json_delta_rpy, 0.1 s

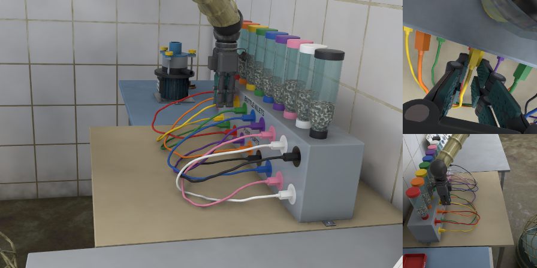R 857 -55 147, 2 0 -100, -9 -100 0, 16. Base. Camera 327 -1335 503, 32 89 -32, 94 -32 5

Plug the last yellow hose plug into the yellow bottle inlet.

{"arm": {"position": {"x": -3.5, "y": 0.6, "z": -0.6}, "grip": 0.08}}
